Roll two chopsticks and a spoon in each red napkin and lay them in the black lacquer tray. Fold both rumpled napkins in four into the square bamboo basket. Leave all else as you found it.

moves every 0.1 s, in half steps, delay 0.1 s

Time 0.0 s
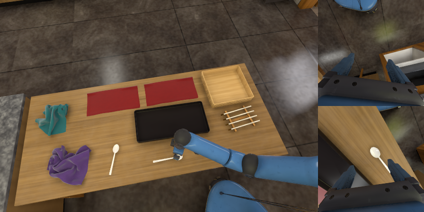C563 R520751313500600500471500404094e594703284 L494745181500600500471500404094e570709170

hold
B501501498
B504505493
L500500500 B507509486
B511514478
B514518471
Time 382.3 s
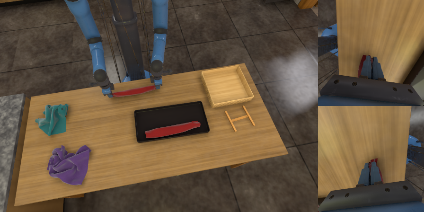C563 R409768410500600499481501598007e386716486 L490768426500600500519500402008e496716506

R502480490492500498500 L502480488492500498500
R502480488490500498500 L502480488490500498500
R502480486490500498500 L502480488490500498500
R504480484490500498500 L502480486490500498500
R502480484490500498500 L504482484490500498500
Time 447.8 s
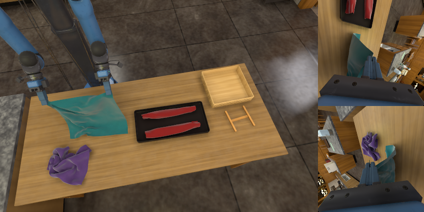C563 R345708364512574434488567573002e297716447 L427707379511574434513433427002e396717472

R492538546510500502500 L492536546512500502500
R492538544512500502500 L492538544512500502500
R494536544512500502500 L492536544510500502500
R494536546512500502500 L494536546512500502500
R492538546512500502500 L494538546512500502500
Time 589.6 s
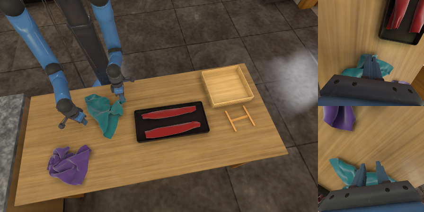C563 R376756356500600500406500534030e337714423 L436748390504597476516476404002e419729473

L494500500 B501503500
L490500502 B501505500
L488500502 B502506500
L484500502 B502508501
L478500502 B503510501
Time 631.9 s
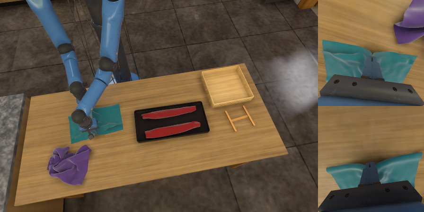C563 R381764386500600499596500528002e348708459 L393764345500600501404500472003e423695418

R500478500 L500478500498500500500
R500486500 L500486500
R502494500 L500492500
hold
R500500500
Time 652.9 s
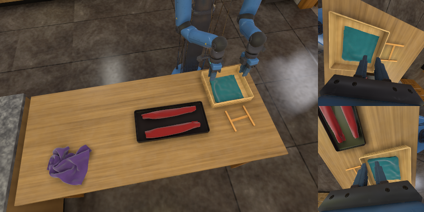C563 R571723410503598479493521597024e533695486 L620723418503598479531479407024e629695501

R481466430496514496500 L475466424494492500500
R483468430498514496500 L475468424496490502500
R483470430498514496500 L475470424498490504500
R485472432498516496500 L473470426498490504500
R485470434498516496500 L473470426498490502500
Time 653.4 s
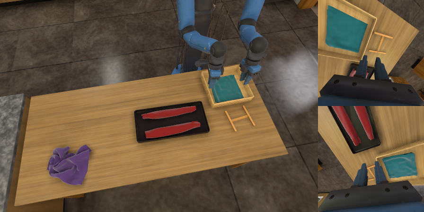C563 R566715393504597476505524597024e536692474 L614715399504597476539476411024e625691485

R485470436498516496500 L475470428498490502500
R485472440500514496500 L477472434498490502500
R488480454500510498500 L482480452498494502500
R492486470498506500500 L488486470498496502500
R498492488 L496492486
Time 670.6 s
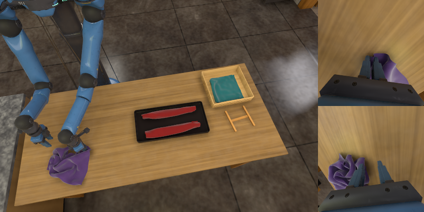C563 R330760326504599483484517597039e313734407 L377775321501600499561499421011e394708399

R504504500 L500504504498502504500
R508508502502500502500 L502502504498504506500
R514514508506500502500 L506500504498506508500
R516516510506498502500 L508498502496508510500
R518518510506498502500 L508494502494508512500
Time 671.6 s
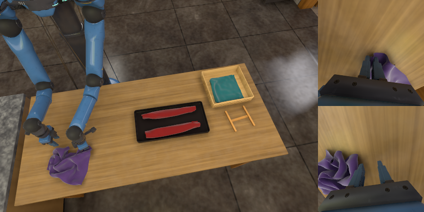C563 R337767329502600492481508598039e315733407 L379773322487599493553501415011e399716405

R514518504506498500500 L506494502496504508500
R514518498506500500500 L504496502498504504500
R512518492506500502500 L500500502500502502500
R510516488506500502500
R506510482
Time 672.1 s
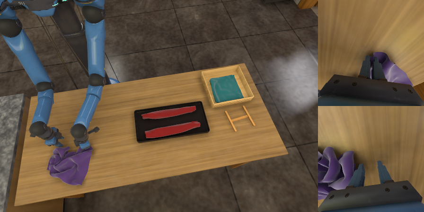C563 R341773329500600498480502598039e318731404 L380772322481598491549501413011e402719407

R506504476
R504500474
R504498474
R504500474
R506500476
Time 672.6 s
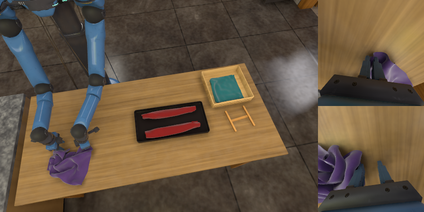C563 R342774322500600499480501598039e319727397 L380772322481598491549501413011e402719407

R504500480
R504498484
hold
hold
hold
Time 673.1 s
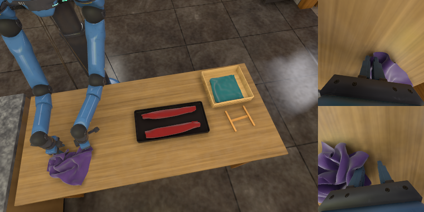C563 R343774318500600499480501598039e320725394 L380772322481598491549501413011e402719407

R500500500
R500500502
R498498508 L502494502498502498500
R494496518498500500500 L506486504496504496500
R492494534496500498500 L508476510494506492500
R488494548496500498500 L510466512492508490500
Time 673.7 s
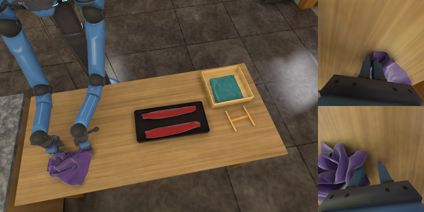C563 R343774320500600498480502598039e320726396 L381771323482598490548500412011e402719408

R487492552496502496500 L512460514488508488500
R488492548498504494500 L514454514486508488500
R490492538500508490500 L514450512484508488500
R492490528502512486500 L514446510482506486500
R492488522504514484500 L512444510480506486500
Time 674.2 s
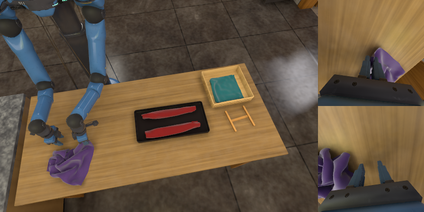C563 R339771333507600495485506599039e314735410 L385758326493597477540482410011e401726416

R492488522504516482500 L512440510480504488500
R492488522502516482500 L512440510480504486500
R492488522502516482500 L512440510480504486500
R492488522504516482500 L512440510480506486500
R494488522504514482500 L512440512480506488500
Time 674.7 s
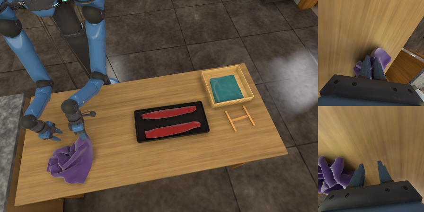C563 R337768339523597496501504600039e310738416 L388741329504591459532460414011e400729421

R494488520502514482500 L512440512480504488500
R494488520502516482500 L512440510478504488500
R494490518502514482500 L512438508480504488500
R494494518500510482500 L514438508482504490500
R496496514496510480500 L514438506482502492500
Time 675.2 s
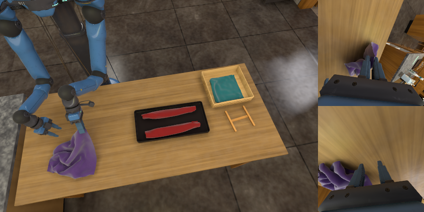C563 R335765344538592494515501599039e306740423 L392725332511581442523441423011e399731424

R498500512496508480500 L514440506482502494500
R498500512496508480500 L514438506484502494500
R500500512494508480500 L516438506484502494500
R498500512494508480500 L514438506484502494500
R498500512496508482500 L514438506484502494500
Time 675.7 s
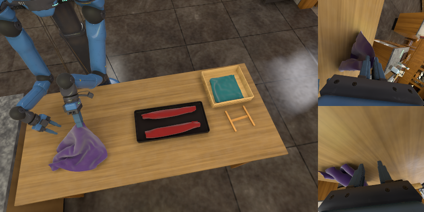C563 R335765347554583486523501597039e304742432 L396708334514569429517428433011e398730423

R498498510496506482500 L514438506484502494500
R498500510494506480500 L516438508484502494500
R498500510494508480500 L514440508484502496500
R498498512496508482500 L512444506484502496500
R498498510496506488500 L510458504488502496500
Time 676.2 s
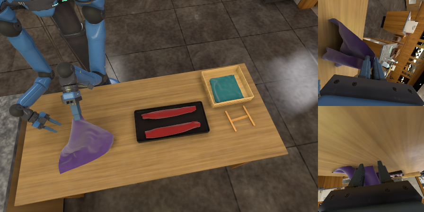C563 R334765350567571479530500595039e303743440 L399691336516557420512418444011e398728419

R498500504498502492500 L506472502494500498500
L504486502496500498500
R500500500
L500500500500500500500
hold
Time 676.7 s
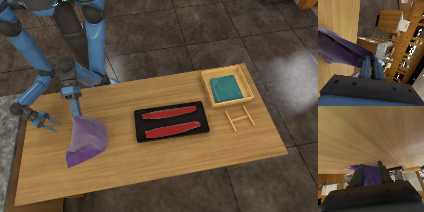C563 R334765351570567477531500595039e303744442 L401686337517553417510415448011e398727419

hold
hold
hold
R500496500 L500498500
R500486500e500488502 L500488500e500488500
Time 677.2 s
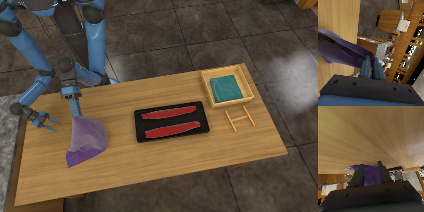C563 R334765351570567477531500595039e303744442 L401686337517553417511415448011e398727418

R500474500e500474502 L500474500e500474500
R500464500e500462502 L500462502e500462500
R500454502e500458502 L500452502e498456496
R500446502e500458500 L500446502e498450492
R500450500e500458500 L500450500e498454492
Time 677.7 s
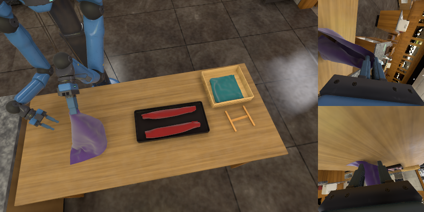C563 R334757351570567477531500595039e303736442 L401678337517553417511415448011e398719418

R500456500e500460500 L500456500e498458498
R500462500e500460502 L500462500e500462502
R500462500e500460502 L500462500e500462502
R500460500e500460502 L500460500e500460502
R500456500e500458502 L500456502e500458500
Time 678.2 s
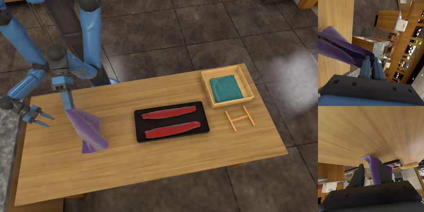C563 R334745351570567477531500595039e303725441 L401666336517553417511415448011e398708417

R500456500e500458502 L500456502e500456500
R500458500e500458502 L500458500e500458500
R500460502e500458504 L500460500e500460500
R500460500e500460504 L500460500e500460500
R500464500e500460504 L500464500e500462504
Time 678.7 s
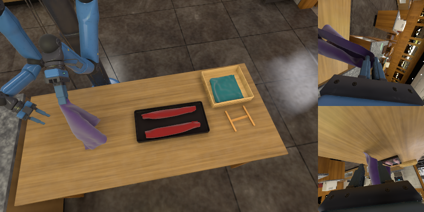C563 R334732351570567477531500595039e303711442 L401653337517553417511415448011e398694417

R500474500e500462504 L500474500e502470510
R500488502e500478504 L500488502e502484508
L500496502
hold
hold
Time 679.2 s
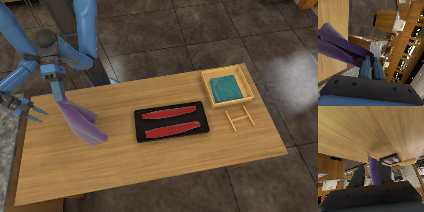C563 R334728351570567477531500595039e303706442 L401649337517553417511415448011e398690419

R500498498
hold
hold
hold
hold
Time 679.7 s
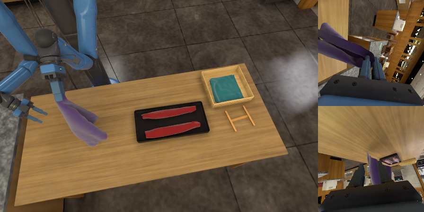C563 R334727351570567477531500595039e303706442 L401649337517553417511415448011e398690418

hold
hold
hold
hold
hold
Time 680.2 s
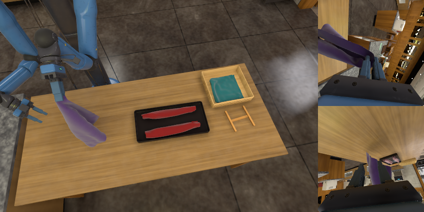C563 R334727351570567477531500595039e303706442 L401649337517553417511415448011e398690418

hold
hold
hold
hold
hold
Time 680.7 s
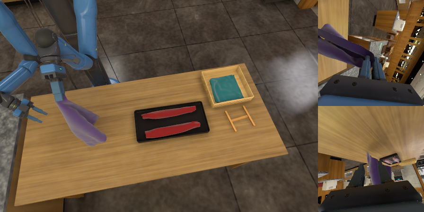C563 R334727351570567477531500595039e303706442 L401649337517553417511415448011e398690418

hold
hold
hold
hold
R504500502498502498511 L500500500500498500500
R508500504 L502498500500494502500
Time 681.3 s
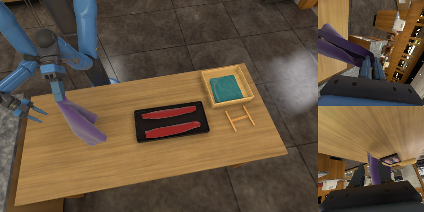C563 R334727351570567477532500595039e303706442 L401649337517553417511415448011e398690418

R512500508498504496500 L504498500498490502500
R516500512498506494500 L506498498496486502500
R518500514498506492500 L506498498496484504500
R520498512496506492500 L508498500498484504500
R522500512496506492500 L508500500498484504500
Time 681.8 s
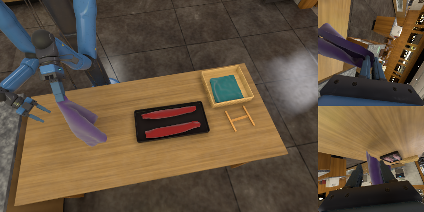C563 R338728354573563472536500593050e304706449 L402648336525552418519414452011e396690418

R522502512496506492500 L508500498496482504500
R520502514496506492500 L508498498496482504500
R520500514496504492500 L508498498498482504500
R522498512496504494500 L506498500498482504500
R520500512496506494500 L506498500496484502500
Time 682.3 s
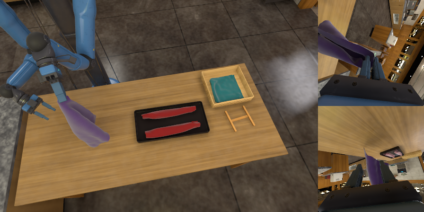C563 R344728357575556466540501591050e304706457 L404648336536551422530414458011e394689418

R520500512496506492500 L508500500496484502500
R520500514498506492500 L508500500498482504500
R520500512496506492500 L508498498498482504500
R522500512496506492500 L506500498496484504500
R522500510496506492500 L506500500496484504497
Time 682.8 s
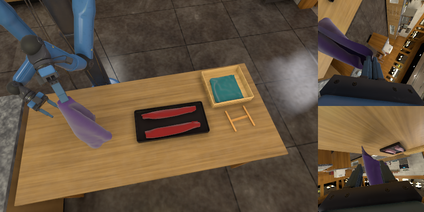C563 R349728360577550460546501589050e304705464 L406648335547550427539414466005e392688417

R524500510496506492500 L508498500496482504500
R528502508496506494500 L508498498496482504500
R530504506496508494500 L508500498496484504500
R532502502496508492500 L508500500496484502500
R534502502496506492500 L508498500496484502500
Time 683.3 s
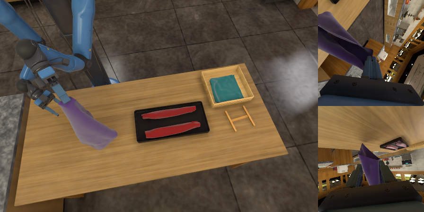C563 R356729362577544454551501586050e301704469 L408648335555549433546415476002e390686416

R534504504496506494500 L508498498496482504500
R532502504494508494500 L508500498496482504500
R532502502494508494500 L508500498496484504500
R534502502496508494500 L508498500496484502500
R534502502496508492500 L508498500496482502500
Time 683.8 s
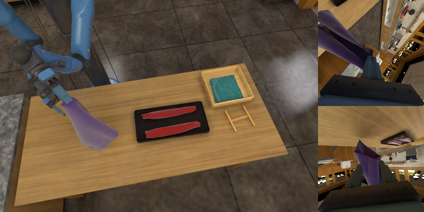C563 R365730363576537447557501582050e297703470 L410648334564549441552416487002e389684414

R532502502494506492500 L508500498494482504500
R532502502494506494500 L508500498494484504500
R534502502496508494500 L508500500496484502500
R532502502496506494500 L506500500496484502500
R528502504496506494500 L506498500496484504500
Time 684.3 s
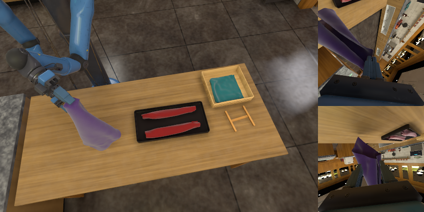C563 R376730364574529440563500578050e292703467 L413648334573548451555417500002e388681411

R522500502 L504498500498488504500
R514500502498502498500 L504500500498494502500
R508500500498502498500 L502500500498498500500
hold
hold
